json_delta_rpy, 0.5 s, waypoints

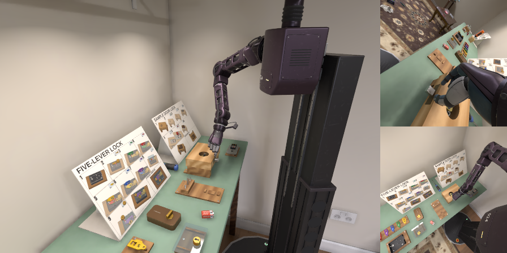R 267 -177 114, 9 -10 -99, 38 92 -6, 16, tips 13 20 104, 12 59 106, 5 37 64, -8 34 55, -18 33 50. Base. Camera 433 805 652, -3 -93 -37, -100 4 -2

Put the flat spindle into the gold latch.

{"arm": {"position": {"x": 119.8, "y": 109.0, "z": 11.0}, "rotation": {"roll": 4.5, "pitch": 4.0, "yaw": -4.7}, "grip": 0.13, "thumb": {"thumb_x": 0.0, "thumb_y": 2.9, "thumb_z": 0.5}, "index": {"index_x": 0.4, "index_y": -3.1, "index_z": 0.0}, "middle": {"middle_x": -0.4, "middle_y": -0.5, "middle_z": -1.4}, "ring": {"ring_x": 0.0, "ring_y": 0.0, "ring_z": 0.9}, "little": {"little_x": 0.2, "little_y": -0.1, "little_z": 0.1}}, "base": {"forward": -0.2, "left": 0.1, "turn_left": 0.0}}
